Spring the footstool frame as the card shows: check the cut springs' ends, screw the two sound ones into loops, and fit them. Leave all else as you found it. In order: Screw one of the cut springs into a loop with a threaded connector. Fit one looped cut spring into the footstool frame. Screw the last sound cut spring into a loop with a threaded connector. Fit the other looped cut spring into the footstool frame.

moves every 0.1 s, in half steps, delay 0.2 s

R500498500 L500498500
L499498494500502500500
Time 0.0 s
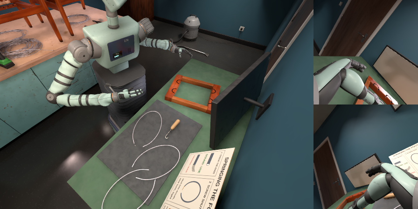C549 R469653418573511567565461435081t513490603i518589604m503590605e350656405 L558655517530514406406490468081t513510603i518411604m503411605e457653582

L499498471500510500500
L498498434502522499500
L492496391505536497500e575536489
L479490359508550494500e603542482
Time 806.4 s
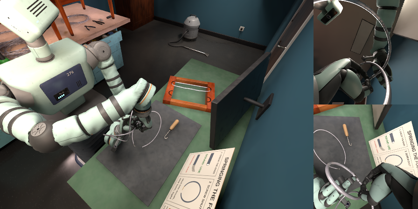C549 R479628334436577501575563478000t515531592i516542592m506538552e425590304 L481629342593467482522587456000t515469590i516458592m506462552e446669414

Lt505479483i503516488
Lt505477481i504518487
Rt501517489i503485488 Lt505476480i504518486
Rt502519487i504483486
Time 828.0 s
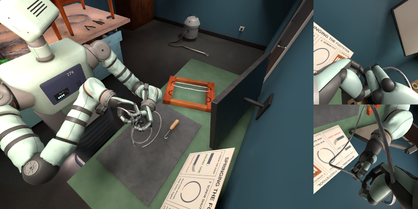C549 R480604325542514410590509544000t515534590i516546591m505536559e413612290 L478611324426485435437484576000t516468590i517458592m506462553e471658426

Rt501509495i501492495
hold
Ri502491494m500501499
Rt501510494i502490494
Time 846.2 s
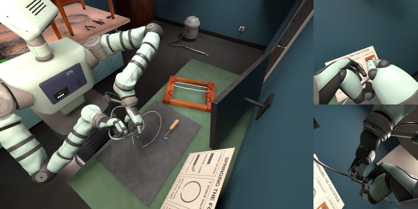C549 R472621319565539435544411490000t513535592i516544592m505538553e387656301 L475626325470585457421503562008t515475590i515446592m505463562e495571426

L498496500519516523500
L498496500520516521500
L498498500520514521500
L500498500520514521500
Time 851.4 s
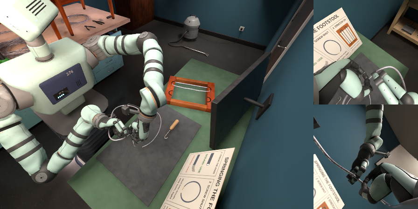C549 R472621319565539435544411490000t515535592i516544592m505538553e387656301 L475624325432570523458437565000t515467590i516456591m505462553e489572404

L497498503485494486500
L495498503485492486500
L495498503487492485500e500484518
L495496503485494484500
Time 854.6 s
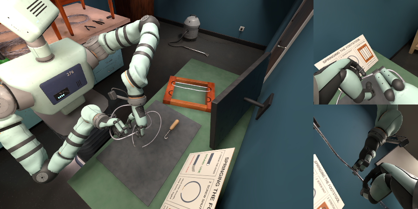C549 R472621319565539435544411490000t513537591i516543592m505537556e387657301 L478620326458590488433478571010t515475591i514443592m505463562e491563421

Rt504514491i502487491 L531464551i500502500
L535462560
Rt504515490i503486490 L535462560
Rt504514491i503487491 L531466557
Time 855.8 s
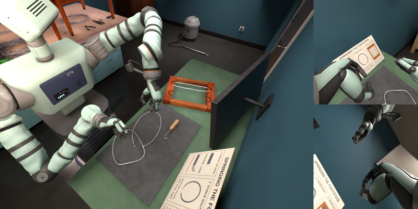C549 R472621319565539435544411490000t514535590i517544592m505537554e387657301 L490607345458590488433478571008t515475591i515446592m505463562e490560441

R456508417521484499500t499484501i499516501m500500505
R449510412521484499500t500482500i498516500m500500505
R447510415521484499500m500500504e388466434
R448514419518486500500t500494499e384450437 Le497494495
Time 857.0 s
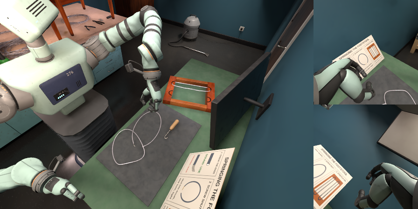C549 R441633272572563470557422475019t514518591i514561592m505537562e326625272 L490607344458590488433478571008t515475591i515446592m505463562e490560441

R454524452503496511500
R479508478
R497500497500500502500
hold
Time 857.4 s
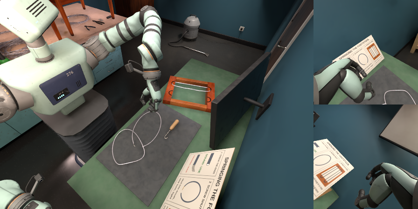C549 R431639259568569476565428476018t514518591i514561592m505537562e314612275 L490607344458590488433478571008t515475591i515446592m505463562e490560441

hold
hold
hold
R497496503
R499496504
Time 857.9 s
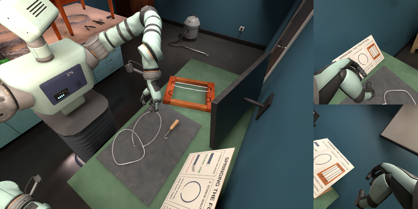C549 R431640259567570475565428476018t514518591i514561592m505537562e313612275 L490607344458590488433478571008t515475591i515446592m505463562e490560441

hold
hold
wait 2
L494498499499498506500
L486500490495492513500
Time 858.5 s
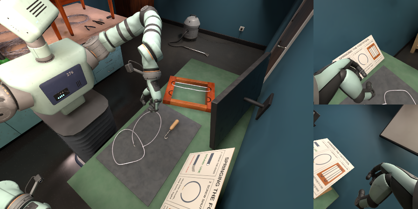C549 R431639259567570475565428476018t514518591i514561592m505537562e313612275 L490607344458590488433478571008t515475591i515446592m505463562e490560441

L478502482491488520500
L471504476489484530500
L464504469486478542500e509516488
L459502463485472552500
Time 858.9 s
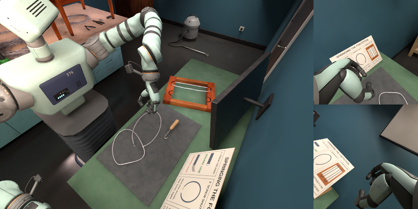C549 R431639259567570475565428476018t514518591i514561592m505537562e313612275 L487608342451585482431474568008t515475591i515446592m505463562e491561440

L455498458485466562500
L453494456486460575500
L458490453487456585500e514538483
L464486452491452597500e515544481
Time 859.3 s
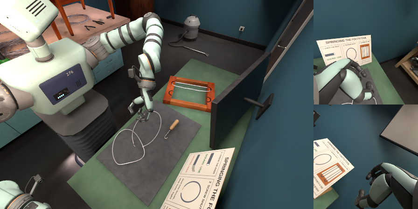C549 R431639259567570475565428476018t514518591i514561592m505537562e313612275 L478608332429558461432454557008t515475591i515446592m505463562e493566437

L474484455494448608500
L488484458498446617500
L501490461504446627500
L516500467506446635500
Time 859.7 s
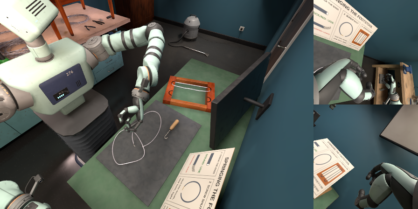C549 R431639259567570475565428476018t514518591i514561592m505537562e313612275 L470603320428499431462416540008t515475591i515446592m505463562e497576433

L531512473508446644500
L542528481511448649500
L546546490512448653500e501584494
L547564501512448655500e497580497
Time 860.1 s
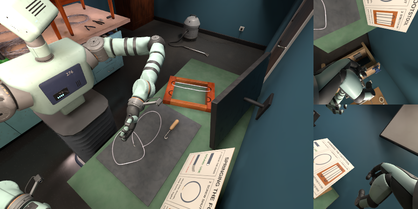C549 R431639259567570475565428476018t514518591i514561592m505537562e313612275 L477603310501458409551422537008t515475591i515446592m505463562e499595430

L541578510508450654500e492582500
L533590518506448652500e487582501
L525600525506446645500e485580503
L521608532504442637500e481576504
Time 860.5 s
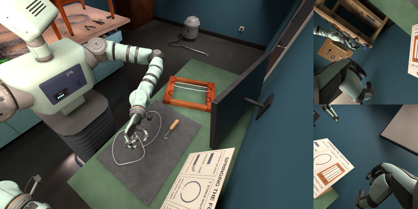C549 R431639259567570475565428476018t514518591i514561592m505537562e313612275 L489621310562509422578507562008t515475591i515446592m505463562e498612430

L518610537503436622500e477572503
L512610544503430608500e475568502
L504608550504430596500e473562502
L497600553504432583500e472556504
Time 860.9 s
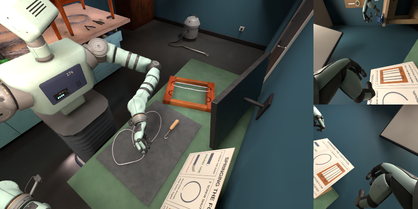C549 R431639259567570475565428476018t514518591i514561592m505537562e313612275 L493644317552567447517552584008t515475591i515446592m505463562e494625431

L491590553505434571500e473552502
L487578552506438559500e473546502
L484566550507444549500e475540502
L483556545507452541500e477534503
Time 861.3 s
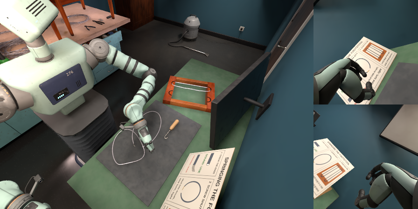C549 R431639259567570475565428476018t514518591i514561592m505537562e313612275 L492668328519593469442536573008t515475591i515446592m505463562e488637432

L484546539505460532500e479530503
L486534532505466522500e483522502
L488524526504474515500e486516499
L491516518503484511500e492510500
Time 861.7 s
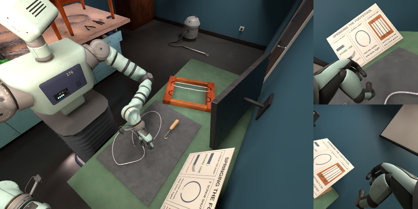C549 R431639259567570475565428476018t514518591i514561592m505537562e313612275 L487682338498597475411509545008t515475591i515446592m505463562e483645433

L496506509502492507500
L499500504
hold
hold
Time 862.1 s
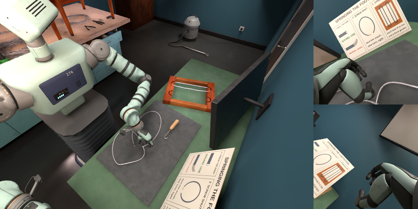C549 R431639259567570475565428476018t514518591i514561592m505537562e313612275 L485686342492597477405500532008t515475591i515446592m505463562e481648433

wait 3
L501496502
hold
hold
L494520492503502497500t500501500i500499500
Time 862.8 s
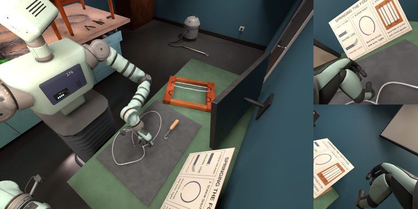C549 R431639259567570475565428476018t514518591i514561592m505537562e313612275 L486686342492597477405500532008t515475591i515446592m505463562e481648433

L490544481507504496500
L490552475509506498500
L489548477509506498500
L491536486
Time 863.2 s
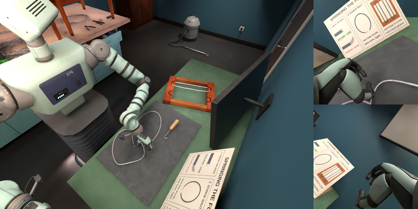C549 R431639259567570475565428476018t514518591i514561592m505537562e313612275 L484693339493598481406500534009t515476591i515445592m505463563e479650430

L495522495
L498516500e499500494
L500512502t500499500i500501500
L500508502
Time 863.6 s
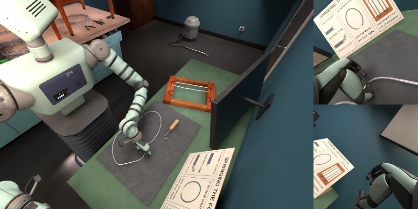C549 R431639259567570475565428476018t514518591i514561592m505537562e313612275 L483701336493599485407499536009t515476591i515445592m505463563e477652425

L498506500
hold
hold
Lt500498500i500503500
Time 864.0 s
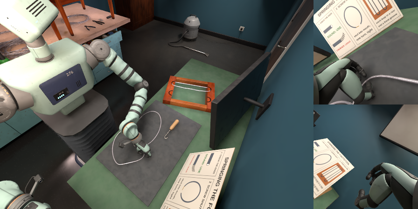C549 R431639259567570475565428476018t514518591i514561592m505537562e313612275 L483703335493599484407500536008t515475591i515446592m505463563e477652425

Lt500496500i501505500
Li501505500
Lt500497500i501505500
Li500505500
Lt500498500i500505500
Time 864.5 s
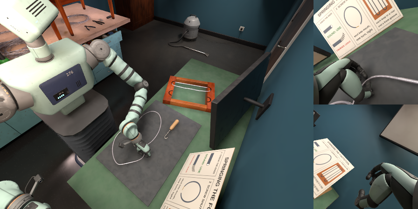C549 R431639259567570475565428476018t514518591i514561592m505537562e313612275 L483703335493599484407500536003t515472591i516451592m505463563e477652425

Lt500497500i501505500
Lt500496500i501505499
Lt500496500i501505499
Lt500495499i501505498
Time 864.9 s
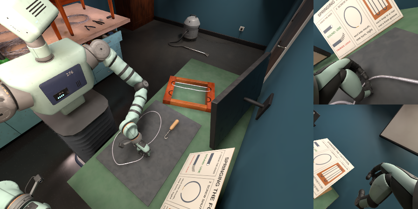C549 R431639259567570475565428476018t514518591i514561592m505537562e313612275 L483703335493599484407500536000t515470591i516456592m505463563e477652425

Lt500494499i500503498
Lt500494496i500506495m500500499
Lt502485490i503515489m500500497
Lt504477482i506521480
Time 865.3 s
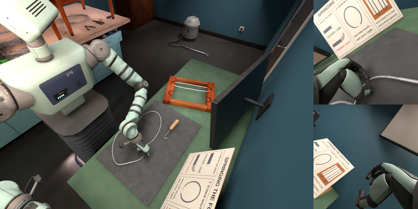C549 R431639259567570475565428476018t514518591i514561592m505537562e313612275 L483703335493599484407500536000t515468592i516456593m505463563e477652425

Lt504475480i506523478m500500497
Lm500500497
hold
Lm500500497
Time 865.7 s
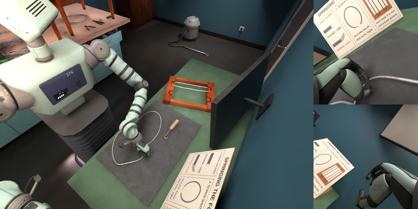C549 R431639259567570475565428476018t514518591i514561592m505537562e313612275 L483703335493599484407500536000t515468592i516457593m506463559e477652425

L499494504
L499488504m500500497
L500484502
L501478502m500500498
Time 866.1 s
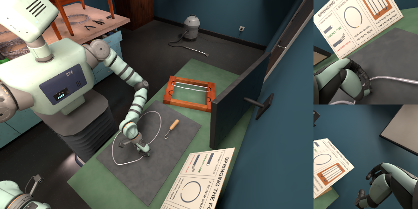C549 R431639259567570475565428476018t514518591i514561592m505537562e313612275 L483702336493599484407500536000t515468592i516457593m506463556e477652425

L501474502m500499498
L500474502
L500482502
hold
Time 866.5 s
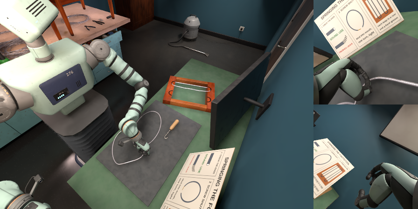C549 R431639259567570475565428476018t514518591i514561592m505537562e313612275 L483698336493599484407500536000t515468592i516457593m506462553e477651425

hold
hold
L489472495499496496500
L481446487498494491500e494500474
L478438482497494489500e491498469
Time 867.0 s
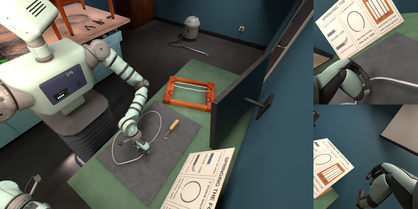C549 R431639259567570475565428476018t514518591i514561592m505537562e313612275 L483697335493599484407500536000t515468592i516457593m506462553e478651425

L476440482497494489500e488502466
L476438482496494491500
L479438485498492491500
L483436486498492489500
